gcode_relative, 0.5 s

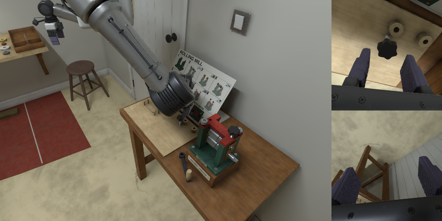R 392 -400 288, 0 0 -100, 0 -100 0, 94. L -276 112 100, 0 -1 -100, -65 76 0, 51. Base. Camera -116 827 767, -9 -73 -67, -99 11 0

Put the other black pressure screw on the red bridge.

T2 G91 G1 X-1.0 Y0.1 Z-34.8 A0.5 B0.0 C0.0 S50.9
